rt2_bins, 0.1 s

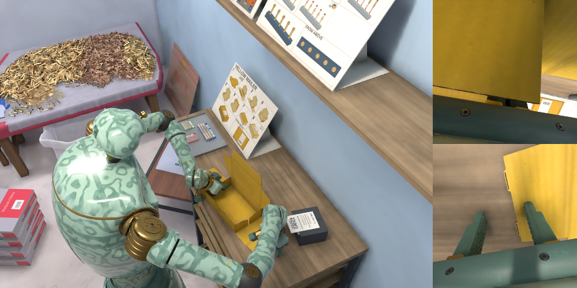R 506 -274 16, 1 -6 -100, -12 99 -6, 51. L 487 83 27, 67 8 -74, -12 99 0, 2. Base. Camera 21 -848 1346, 30 64 -71, 88 -46 -4

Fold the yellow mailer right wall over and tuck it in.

0 128 128 128 128 128 128 149 128 128 128 128 128 128 255 128 128 128
